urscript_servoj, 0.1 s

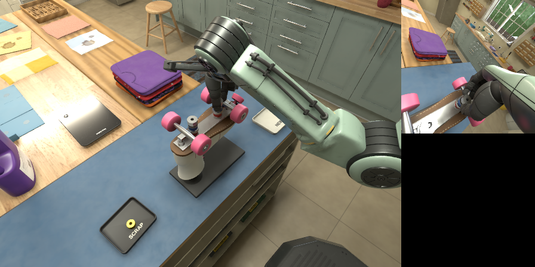R joints -27 22 103 -40 -112 62, 605 130 264, 0 0 -100, 58 -82 0, 21, tips 18 35 149, 31 75 150, 8 74 149, -13 52 68. Torso joints 841. Camera 269 484 704, 49 -42 -76, -68 -74 -3
servoj([-0.4662, 0.3795, 1.7906, -0.7007, -1.9543, 1.0800])
rq_move(208)
set_thumb([0.018, 0.035, 0.149])
set_index([0.031, 0.075, 0.150])
set_middle([0.008, 0.074, 0.149])
set_ring([-0.013, 0.052, 0.068])
set_torso([0.841])

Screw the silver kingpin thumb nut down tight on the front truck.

servoj([-0.4665, 0.3805, 1.7890, -0.7016, -1.9544, 1.0761])
rq_move(202)
set_thumb([0.019, 0.032, 0.149])
set_index([0.031, 0.079, 0.150])
set_middle([0.008, 0.078, 0.149])
set_ring([-0.013, 0.051, 0.068])
